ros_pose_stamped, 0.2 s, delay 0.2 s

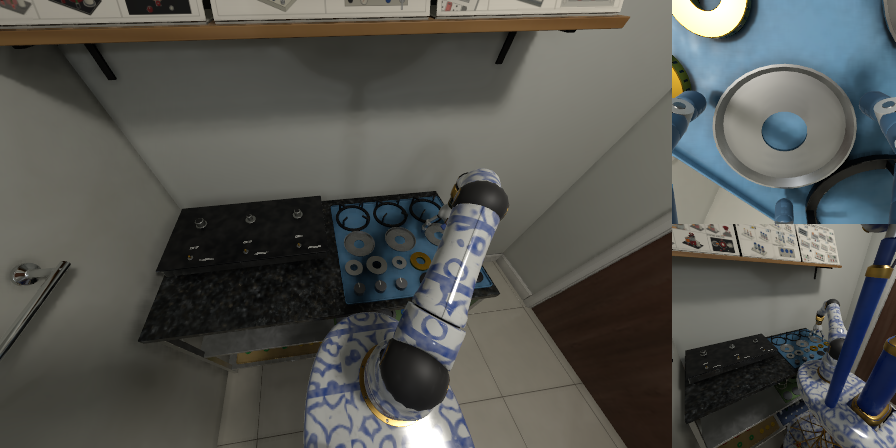R 531 -368 34, 0 -1 -100, 97 26 -1, 131, tips 0 -75 147, 63 36 147, -63 37 147. Base. Camera 17 141 757, 64 -9 -76, -13 -99 0
pose: {position: {x: 0.5309, y: -0.3677, z: 0.0338}, orientation: {x: 0.608, y: 0.794, z: -0.005, w: 0.001}}
gripper: {position: 0.1310}
thumb: {thumb_x: 0.0000, thumb_y: -0.0747, thumb_z: 0.1469}
index: {index_x: 0.0634, index_y: 0.0362, index_z: 0.1473}
middle: {middle_x: -0.0630, middle_y: 0.0365, middle_z: 0.1474}
base: {forward: 0.0000, left: 0.0000, turn_left: 0.000}

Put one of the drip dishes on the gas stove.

pose: {position: {x: 0.5309, y: -0.3678, z: 0.0241}, orientation: {x: 0.608, y: 0.794, z: -0.005, w: 0.001}}
gripper: {position: 0.1358}
thumb: {thumb_x: 0.0000, thumb_y: -0.0761, thumb_z: 0.1462}
index: {index_x: 0.0662, index_y: 0.0376, index_z: 0.1462}
middle: {middle_x: -0.0657, middle_y: 0.0383, middle_z: 0.1463}
base: {forward: 0.0002, left: 0.0001, turn_left: 0.000}
